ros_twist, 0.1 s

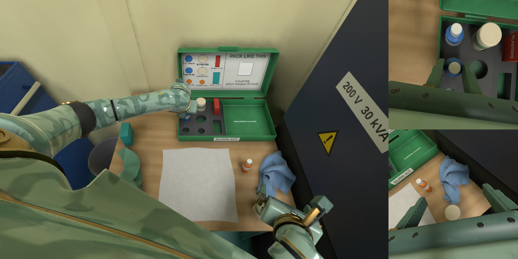R 336 -121 158, 74 -1 -67, -1 -100 0, 110. L 539 315 76, 44 17 -88, 35 -94 0, 35. Base. Head 29 54. Camera 105 35 663, 51 28 -81, 48 -88 0

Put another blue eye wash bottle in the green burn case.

right_twist: {linear: {x: 0.000, y: 0.000, z: 0.000}, angular: {x: 0.00, y: 0.00, z: 0.00}}
right_gripper: {position: 0.110}
left_twist: {linear: {x: 0.001, y: 0.006, z: -0.028}, angular: {x: 0.00, y: 0.00, z: 0.00}}
left_gripper: {position: 0.030}
cmd_vel: {linear: {x: 0.000, y: 0.000}, angular: {z: 0.00}}
head: {pan: 0.00, tilt: 0.00}
